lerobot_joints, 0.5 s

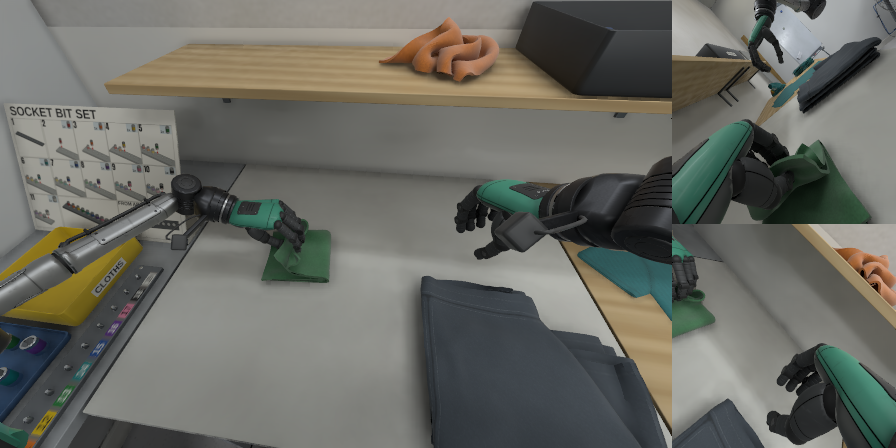R joints 49 67 -40 139 50 -71 44, 442 -151 984, 16 5 -99, 93 34 17, 32, tips 15 23 125, 21 70 125, 4 71 125, -13 71 122, -27 72 110. L joints 47 54 -49 84 129 -65 -88, 493 166 856, 6 -47 -88, -2 88 -48, 3, tips 15 -43 121, 21 -62 125, 4 -60 125, -13 -55 122, -27 -57 109. Torso joints 242. Base. Head 8 38. Camera 140 12 1296, 70 11 -71, 14 -99 -2
{"right_j1.pos": 49.2, "right_j2.pos": 67.1, "right_j3.pos": -40.3, "right_j4.pos": 139.3, "right_j5.pos": 49.8, "right_j6.pos": -70.8, "right_j7.pos": 44.4, "right_grip.pos": 34, "right_thumb_x.pos": 14.7, "right_thumb_y.pos": 23.1, "right_thumb_z.pos": 124.5, "right_index_x.pos": 20.7, "right_index_y.pos": 70.4, "right_index_z.pos": 125.2, "right_middle_x.pos": 4.0, "right_middle_y.pos": 70.6, "right_middle_z.pos": 125.4, "right_ring_x.pos": -12.5, "right_ring_y.pos": 70.7, "right_ring_z.pos": 121.6, "right_little_x.pos": -27.1, "right_little_y.pos": 72.3, "right_little_z.pos": 109.5, "left_j1.pos": 46.8, "left_j2.pos": 53.9, "left_j3.pos": -49.3, "left_j4.pos": 84.1, "left_j5.pos": 129.1, "left_j6.pos": -64.9, "left_j7.pos": -87.7, "left_grip.pos": 3, "left_thumb_x.pos": 15.2, "left_thumb_y.pos": -42.9, "left_thumb_z.pos": 121.5, "left_index_x.pos": 21.1, "left_index_y.pos": -61.8, "left_index_z.pos": 125.3, "left_middle_x.pos": 4.1, "left_middle_y.pos": -60.3, "left_middle_z.pos": 125.3, "left_ring_x.pos": -12.8, "left_ring_y.pos": -55.3, "left_ring_z.pos": 121.8, "left_little_x.pos": -27.1, "left_little_y.pos": -57.1, "left_little_z.pos": 109.4, "t1.pos": 241.9, "forward.pos": 0.0, "left.pos": 0.0, "turn_left.pos": 0.0, "pan.pos": 8.0, "tilt.pos": 38.0}

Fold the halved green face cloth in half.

{"right_j1.pos": 49.3, "right_j2.pos": 67.0, "right_j3.pos": -40.4, "right_j4.pos": 139.3, "right_j5.pos": 49.8, "right_j6.pos": -70.9, "right_j7.pos": 44.4, "right_grip.pos": 33, "right_thumb_x.pos": 14.8, "right_thumb_y.pos": 23.2, "right_thumb_z.pos": 123.7, "right_index_x.pos": 20.6, "right_index_y.pos": 69.7, "right_index_z.pos": 125.2, "right_middle_x.pos": 4.0, "right_middle_y.pos": 70.5, "right_middle_z.pos": 124.7, "right_ring_x.pos": -12.5, "right_ring_y.pos": 70.6, "right_ring_z.pos": 121.6, "right_little_x.pos": -27.1, "right_little_y.pos": 72.4, "right_little_z.pos": 109.5, "left_j1.pos": 45.3, "left_j2.pos": 53.9, "left_j3.pos": -48.4, "left_j4.pos": 82.5, "left_j5.pos": 130.2, "left_j6.pos": -65.6, "left_j7.pos": -90.3, "left_grip.pos": 0, "left_thumb_x.pos": 17.2, "left_thumb_y.pos": -59.0, "left_thumb_z.pos": 114.1, "left_index_x.pos": 20.6, "left_index_y.pos": -48.5, "left_index_z.pos": 120.3, "left_middle_x.pos": 3.9, "left_middle_y.pos": -52.8, "left_middle_z.pos": 121.9, "left_ring_x.pos": -12.8, "left_ring_y.pos": -55.0, "left_ring_z.pos": 121.7, "left_little_x.pos": -27.0, "left_little_y.pos": -57.1, "left_little_z.pos": 109.4, "t1.pos": 241.9, "forward.pos": 0.0, "left.pos": 0.0, "turn_left.pos": 0.0, "pan.pos": 8.0, "tilt.pos": 37.9}
